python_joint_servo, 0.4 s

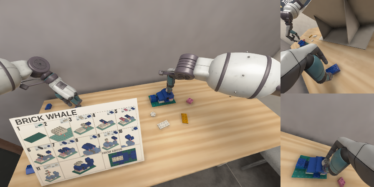R joints 114 40 -97 108 47 -67 75, 768 -60 107, 0 2 -100, 100 8 0, 13, tips 21 34 153, 23 80 155, 9 55 79. L joints 102 81 -90 98 123 -70 -92, 567 472 56, 1 1 -100, 12 99 1, 23, tips 21 -28 153, 22 -88 155, 8 -54 93. Torso joints 403. Base. Head 11 46. Camera 226 15 594, 68 13 -72, 19 -98 0
right.servo_j([1.996, 0.691, -1.697, 1.887, 0.816, -1.170, 1.312])
right.gripper.move(0.013)
right.move_thumb(0.021, 0.034, 0.153)
right.move_index(0.023, 0.080, 0.155)
right.move_middle(0.009, 0.055, 0.079)
left.servo_j([1.785, 1.408, -1.570, 1.704, 2.150, -1.215, -1.602])
left.gripper.move(0.023)
left.move_thumb(0.021, -0.028, 0.153)
left.move_index(0.022, -0.088, 0.155)
left.move_middle(0.008, -0.054, 0.093)
torso.move(0.403)
base.move(0.000, 0.000, 0.000)
head.move(0.189, 0.807)

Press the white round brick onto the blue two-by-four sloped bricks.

right.servo_j([1.987, 0.690, -1.699, 1.885, 0.806, -1.166, 1.315])
right.gripper.move(0.000)
right.move_thumb(0.024, 0.055, 0.147)
right.move_index(0.026, 0.060, 0.148)
left.move_thumb(0.022, -0.027, 0.154)
left.move_middle(0.008, -0.054, 0.094)
head.move(0.186, 0.808)
